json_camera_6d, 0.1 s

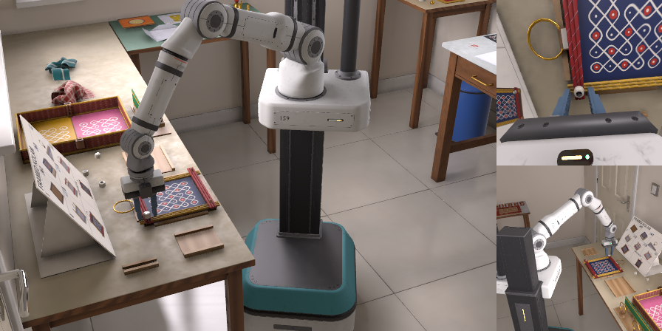R -285 133 1722, 3 85 52, 93 -21 29, 32. Base. Camera 1037, -2 -86 -52
{"arm": {"position": [-0.285, 0.133, 1.722], "rotation": [-0.359, -0.476, 0.803, 0.933, -0.209, 0.294], "gripper": 0.032}, "base": [0.000, 0.000, 0.000]}

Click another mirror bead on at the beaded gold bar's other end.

{"arm": {"position": [-0.285, 0.127, 1.719], "rotation": [-0.359, -0.476, 0.803, 0.933, -0.209, 0.294], "gripper": 0.032}, "base": [0.000, 0.000, 0.000]}
